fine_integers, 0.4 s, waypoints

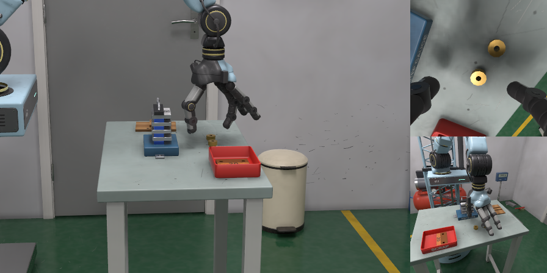R 643 116 66, 0 0 -100, 92 38 0, 85, tips 0 -62 176, 30 124 157, 0 47 178, -30 124 157. Camera 361 -1657 533, 14 95 -27, 99 -14 1
64274,11604,6621,-17476,-26075,59,8542,0,-6183,17622,3034,12397,15729,0,4688,17804,-3034,12411,15712

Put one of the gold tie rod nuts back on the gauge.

64245,11615,6669,-17461,-26134,23,5660,0,-4808,17622,3034,12425,15704,0,2956,17816,-3034,12439,15688
